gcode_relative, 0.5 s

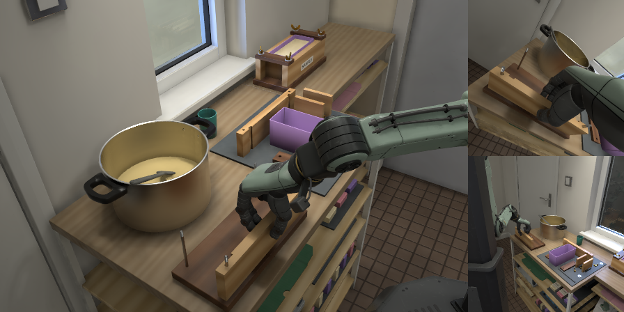R 586 -64 91, 1 1 -100, 64 -77 0, 27, tips 20 33 149, 31 79 150, 9 79 150, -13 49 78. Base. Camera 757 498 703, -17 -78 -60, -97 24 -4

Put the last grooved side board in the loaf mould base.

G91 G1 X-3.1 Y-7.2 Z27.5 A0.0 B0.0 C0.0 S27.7
